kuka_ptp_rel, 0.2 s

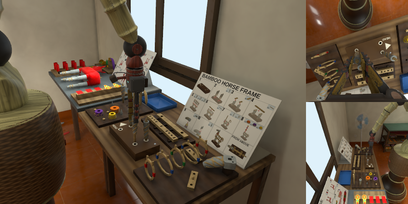R joints 15 9 39 106 1 26 -3, 464 -110 890, -1 1 -100, 22 97 1, 23. Torso joints 251. Base. Camera 109 -818 1320, 48 77 -42, 86 -52 2

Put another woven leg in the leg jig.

PTP_REL {A1 0.13, A2 0.23, A3 0.15, A4 -0.10, A5 0.01, A6 -0.29, A7 -0.14}
GRIP(20.1)
